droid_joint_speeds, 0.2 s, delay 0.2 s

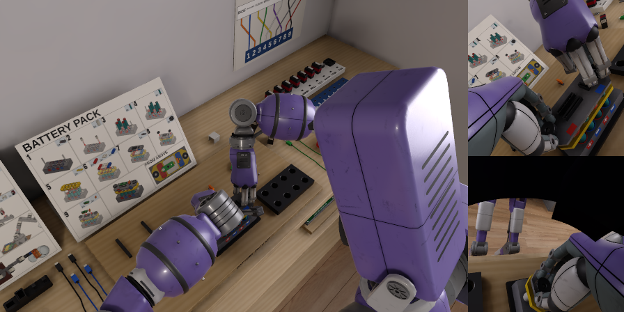R joints 110 35 -79 80 120 -96 -90, 480 -110 118, 0 0 -100, -74 68 0, 16, tips 15 31 124, 25 62 125, 6 62 125, -10 42 56. L joints 113 36 -87 122 54 -75 65, 480 15 118, 0 0 -100, -91 41 0, 15, tips 16 -32 124, 24 -62 126, 5 -62 125, -11 -43 56. Torso joints 412. Base. Camera 108 333 889, 47 -49 -73, -70 -71 3

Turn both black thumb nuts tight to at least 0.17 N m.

[0.00, 0.00, 0.00, 0.00, 0.00, 0.00, 0.00, 0.79, 0.006, -0.006, 0.000, 0.001, 0.018, 0.002, 0.000, 0.017, 0.003, 0.000, 0.000, 0.000, 0.00, -0.01, 0.00, 0.00, -0.01, -0.03, 0.03, 0.81, -0.001, 0.006, 0.000, 0.001, -0.006, -0.004, 0.000, -0.011, 0.001, 0.000, 0.000, 0.000, 0.000, 0.000, 0.000, 0.00]
